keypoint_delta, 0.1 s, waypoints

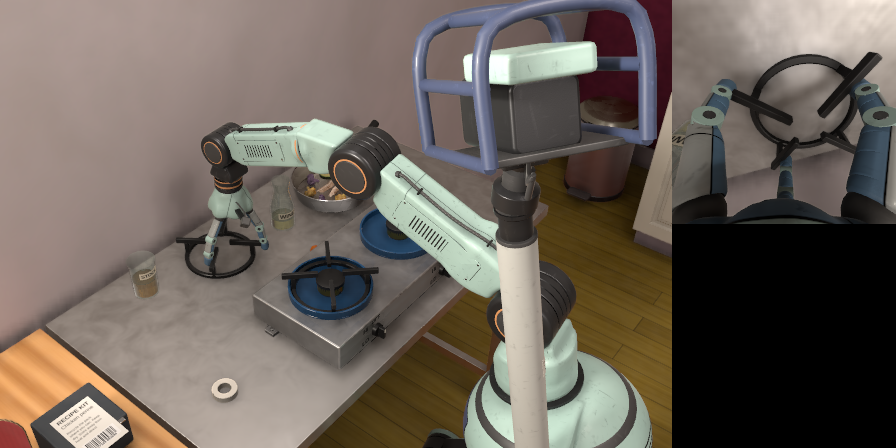R -239 1093 1336, -2 100 0, -100 -2 6, 137, tips 0 -68 152, 68 44 146, -68 43 146. Base. Camera 1137, -1 62 79, 100 1 0

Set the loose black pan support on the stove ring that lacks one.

R502450500481502501511498499t500526503i493482504m506483504 B501501500
